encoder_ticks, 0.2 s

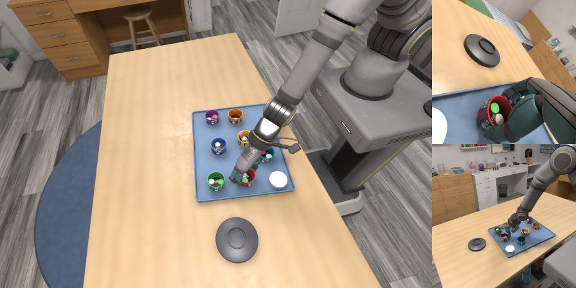R joints -19 39 -3 117 -26 -14 22, 479 159 32, 0 0 -100, 92 39 0, 44, tips 13 9 104, 20 66 105, 5 66 105. Torso joints 551. Base. Camera 597 437 606, -8 -58 -81, -97 23 -6
1836,2490,2016,3377,1747,1892,2298,44,13,9,104,20,66,105,5,66,105,551,0,0,2048

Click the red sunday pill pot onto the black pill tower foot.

1834,2489,2016,3377,1749,1893,2298,30,15,43,96,18,48,102,4,48,100,551,0,0,2048
